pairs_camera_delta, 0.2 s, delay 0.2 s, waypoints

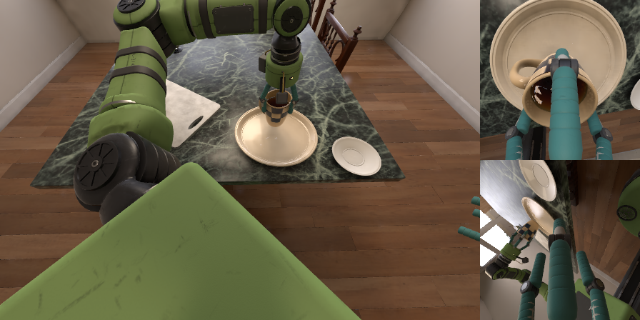R 415 99 278, -41 -23 88, 34 86 38, 52. L 116 -171 494, 10 44 89, 93 -35 7, 77. Camera 457, 0 -51 -86

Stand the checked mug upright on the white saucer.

R: position x=+0 y=+1 z=+0 rotation rx=-0.3 ry=+0.2 rz=-0.3 | L: position x=+93 y=+35 z=-24 rotation rx=+0.4 ry=+2.7 rz=+3.9 grip=-9
